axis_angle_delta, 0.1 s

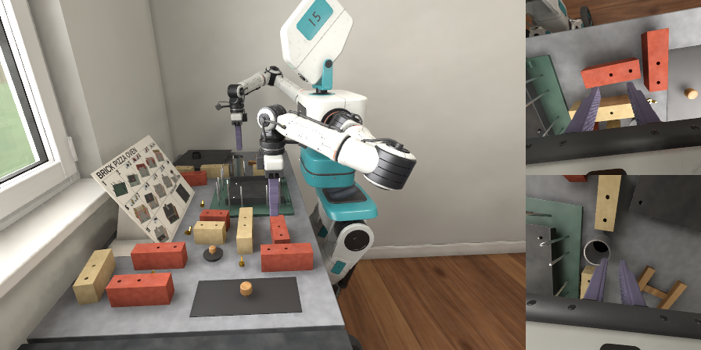R 409 -221 140, 0 0 -100, -1 -100 0, 22. L 282 380 128, 1 -1 -100, 1 100 -1, 51. Base. Camera 321 1106 521, -1 -93 -37, -100 3 -3

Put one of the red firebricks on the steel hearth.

right position: 0.0 0.0 0.0; rotation: 0.93 0.37 0.00 0.1
left position: -1.3 5.6 -0.5; rotation: 0.94 0.29 0.15 0.8
base: 0.0 0.0 0.0
